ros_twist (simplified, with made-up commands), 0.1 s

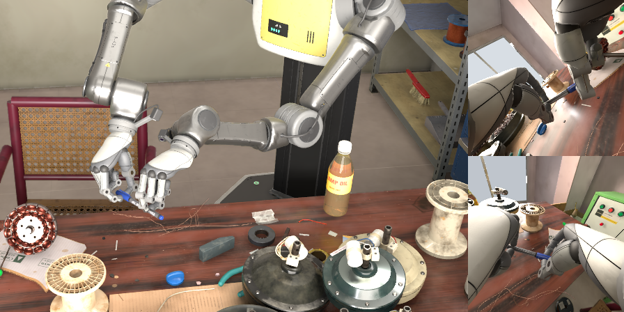R 863 -21 86, 12 42 -90, 98 -19 4, 0, tips 18 41 121, 20 62 122, 7 47 71, -11 44 63. L 875 60 96, 51 11 -85, -86 0 -52, 0, tips 18 -40 122, 19 -59 124, 7 -49 67, -11 -47 60. Camera 1780 802 1018, -72 -42 -55, -53 85 4

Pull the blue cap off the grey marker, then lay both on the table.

right_twist: {linear: {x: -0.006, y: -0.014, z: -0.001}, angular: {x: 0.00, y: 0.00, z: 0.00}}
right_gripper: {position: 0.000}
right_thumb: {thumb_x: 0.000, thumb_y: 0.000, thumb_z: 0.000}
right_index: {index_x: 0.000, index_y: 0.000, index_z: 0.000}
right_middle: {middle_x: 0.000, middle_y: 0.005, middle_z: -0.010}
right_ring: {ring_x: 0.000, ring_y: 0.000, ring_z: 0.000}
left_twist: {linear: {x: 0.002, y: 0.006, z: -0.002}, angular: {x: 0.00, y: 0.00, z: 0.00}}
left_gripper: {position: 0.000}
left_thumb: {thumb_x: 0.000, thumb_y: -0.014, thumb_z: -0.003}
left_index: {index_x: 0.000, index_y: 0.000, index_z: 0.000}
left_middle: {middle_x: 0.000, middle_y: 0.000, middle_z: 0.000}
left_ring: {ring_x: 0.000, ring_y: 0.000, ring_z: 0.000}
